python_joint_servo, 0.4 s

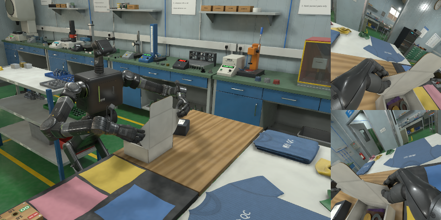R joints 61 51 -45 86 108 -46 32, 590 -184 1036, -5 90 -44, 100 6 0, 0, tips 16 41 123, 21 56 125, 4 57 125, -13 55 122, -27 55 110. L joints 54 52 -41 101 84 -41 58, 568 146 1038, 6 -90 -44, -100 -7 0, 0, tips 15 -39 124, 21 -53 125, 4 -53 125, -12 -52 122, -27 -50 109. Torso joints 266. Base. Camera 1516 -1076 1659, -61 71 -36, 76 65 1
right.servo_j([1.059, 0.896, -0.792, 1.495, 1.886, -0.807, 0.558])
right.gripper.move(0.000)
right.move_thumb(0.016, 0.041, 0.123)
right.move_index(0.021, 0.056, 0.125)
right.move_middle(0.004, 0.057, 0.125)
right.move_ring(-0.013, 0.055, 0.122)
right.move_little(-0.027, 0.055, 0.110)
left.servo_j([0.950, 0.900, -0.722, 1.754, 1.474, -0.712, 1.014])
left.gripper.move(0.000)
left.move_thumb(0.015, -0.039, 0.124)
left.move_index(0.021, -0.053, 0.125)
left.move_middle(0.004, -0.053, 0.125)
left.move_ring(-0.012, -0.052, 0.122)
left.move_little(-0.027, -0.050, 0.109)
torso.move(0.266)
base.move(0.000, 0.000, 0.000)

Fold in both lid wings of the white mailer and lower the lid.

right.servo_j([1.049, 1.009, -0.875, 1.709, 1.616, -0.610, 0.948])
right.gripper.move(0.001)
right.move_thumb(0.017, 0.046, 0.122)
right.move_index(0.021, 0.052, 0.124)
right.move_middle(0.004, 0.056, 0.125)
right.move_ring(-0.012, 0.054, 0.121)
right.move_little(-0.027, 0.054, 0.109)
left.servo_j([0.894, 0.939, -0.716, 1.935, 1.061, -0.708, 1.474])
left.move_thumb(0.016, -0.046, 0.122)
left.move_index(0.021, -0.049, 0.124)
left.move_middle(0.004, -0.051, 0.125)
left.move_ring(-0.013, -0.050, 0.122)
left.move_little(-0.027, -0.051, 0.109)
